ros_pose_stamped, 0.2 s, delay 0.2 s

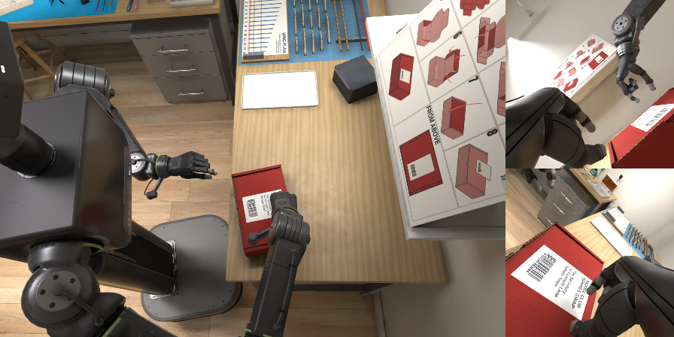R 439 -45 911, 1 3 -100, 7 100 3, 23, tips 12 15 105, 13 64 105, 6 36 63, -8 34 55, -18 33 50. L 273 95 923, 77 -16 -61, -60 12 -79, 9, tips 12 -24 105, 13 -55 105, 6 -37 62, -9 -34 55, -18 -32 50. Base. Camera 409 -300 1723, -2 44 -90, 98 -16 -10
right_pose: {position: {x: 0.4389, y: -0.0448, z: 0.9113}, orientation: {x: 0.036, y: 0.999, z: 0.014, w: 0.005}}
right_gripper: {position: 0.0230}
right_thumb: {thumb_x: 0.0122, thumb_y: 0.0147, thumb_z: 0.1046}
right_index: {index_x: 0.0126, index_y: 0.0643, index_z: 0.1052}
right_middle: {middle_x: 0.0056, middle_y: 0.0364, middle_z: 0.0627}
right_ring: {ring_x: -0.0081, ring_y: 0.0342, ring_z: 0.0555}
right_little: {little_x: -0.0183, little_y: 0.0327, little_z: 0.0501}
left_pose: {position: {x: 0.2726, y: 0.0951, z: 0.9227}, orientation: {x: -0.567, y: 0.696, z: -0.341, w: 0.278}}
left_gripper: {position: 0.0093}
left_thumb: {thumb_x: 0.0124, thumb_y: -0.0240, thumb_z: 0.1046}
left_index: {index_x: 0.0125, index_y: -0.0547, index_z: 0.1052}
left_middle: {middle_x: 0.0057, middle_y: -0.0370, middle_z: 0.0621}
left_ring: {ring_x: -0.0085, ring_y: -0.0340, ring_z: 0.0555}
left_little: {little_x: -0.0176, little_y: -0.0323, little_z: 0.0500}
base: {forward: 0.0000, left: 0.0000, turn_left: 0.000}

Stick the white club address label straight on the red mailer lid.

right_pose: {position: {x: 0.4059, y: -0.1380, z: 0.9349}, orientation: {x: 0.089, y: 0.995, z: 0.049, w: 0.007}}
right_gripper: {position: 0.0227}
right_thumb: {thumb_x: 0.0131, thumb_y: 0.0146, thumb_z: 0.1048}
right_index: {index_x: 0.0121, index_y: 0.0639, index_z: 0.1054}
right_middle: {middle_x: 0.0056, middle_y: 0.0364, middle_z: 0.0628}
right_ring: {ring_x: -0.0081, ring_y: 0.0342, ring_z: 0.0556}
right_little: {little_x: -0.0181, little_y: 0.0327, little_z: 0.0502}
left_pose: {position: {x: 0.2726, y: 0.0943, z: 0.9227}, orientation: {x: -0.567, y: 0.696, z: -0.341, w: 0.278}}
left_gripper: {position: 0.0094}
left_thumb: {thumb_x: 0.0123, thumb_y: -0.0240, thumb_z: 0.1047}
left_index: {index_x: 0.0128, index_y: -0.0553, index_z: 0.1058}
left_middle: {middle_x: 0.0057, middle_y: -0.0371, middle_z: 0.0623}
left_ring: {ring_x: -0.0086, ring_y: -0.0342, ring_z: 0.0556}
left_little: {little_x: -0.0180, little_y: -0.0324, little_z: 0.0493}
base: {forward: -0.0001, left: 0.0000, turn_left: 0.000}
